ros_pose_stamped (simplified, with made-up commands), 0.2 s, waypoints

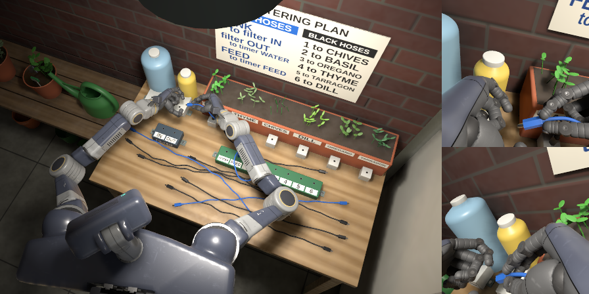R 664 -45 1017, 10 86 -49, 100 -7 6, 0, tips 15 39 124, 24 53 125, 6 55 125, -10 41 60, -21 40 55. L 662 0 1006, 6 -74 -67, -100 -8 1, 26, tips 16 -19 106, 16 -76 108, 6 -44 75, -10 -40 66, -21 -39 60. Base. Camera -129 -269 2372, 42 7 -91, 13 -99 -2
right_pose: {position: {x: 0.6639, y: -0.0455, z: 1.0167}, orientation: {x: -0.622, y: -0.600, z: -0.387, w: 0.322}}
right_gripper: {position: 0.0000}
right_thumb: {thumb_x: 0.0146, thumb_y: 0.0389, thumb_z: 0.1244}
right_index: {index_x: 0.0236, index_y: 0.0527, index_z: 0.1253}
right_middle: {middle_x: 0.0064, middle_y: 0.0548, middle_z: 0.1249}
right_ring: {ring_x: -0.0099, ring_y: 0.0414, ring_z: 0.0602}
right_little: {little_x: -0.0212, little_y: 0.0404, little_z: 0.0546}
left_pose: {position: {x: 0.6625, y: -0.0003, z: 1.0056}, orientation: {x: 0.673, y: -0.617, z: 0.298, w: 0.277}}
left_gripper: {position: 0.0261}
left_thumb: {thumb_x: 0.0161, thumb_y: -0.0187, thumb_z: 0.1064}
left_index: {index_x: 0.0162, index_y: -0.0756, index_z: 0.1078}
left_middle: {middle_x: 0.0056, middle_y: -0.0441, middle_z: 0.0750}
left_ring: {ring_x: -0.0097, ring_y: -0.0404, ring_z: 0.0657}
left_little: {little_x: -0.0212, little_y: -0.0391, little_z: 0.0595}
base: {forward: 0.0000, left: 0.0000, turn_left: 0.000}

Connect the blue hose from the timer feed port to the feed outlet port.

right_pose: {position: {x: 0.6549, y: -0.0447, z: 1.0234}, orientation: {x: -0.635, y: -0.608, z: -0.367, w: 0.306}}
right_thumb: {thumb_x: 0.0156, thumb_y: 0.0433, thumb_z: 0.1230}
right_index: {index_x: 0.0234, index_y: 0.0509, index_z: 0.1246}
right_middle: {middle_x: 0.0063, middle_y: 0.0537, middle_z: 0.1245}
right_ring: {ring_x: -0.0100, ring_y: 0.0414, ring_z: 0.0602}
right_little: {little_x: -0.0211, little_y: 0.0404, little_z: 0.0541}
left_pose: {position: {x: 0.6419, y: 0.0177, z: 1.0225}, orientation: {x: 0.669, y: -0.629, z: 0.288, w: 0.272}}
left_gripper: {position: 0.0263}
left_thumb: {thumb_x: 0.0161, thumb_y: -0.0185, thumb_z: 0.1066}
left_index: {index_x: 0.0160, index_y: -0.0756, index_z: 0.1077}
left_middle: {middle_x: 0.0058, middle_y: -0.0439, middle_z: 0.0739}
left_ring: {ring_x: -0.0097, ring_y: -0.0405, ring_z: 0.0655}
left_little: {little_x: -0.0212, little_y: -0.0386, little_z: 0.0598}
base: {forward: 0.0000, left: 0.0002, turn_left: 0.000}
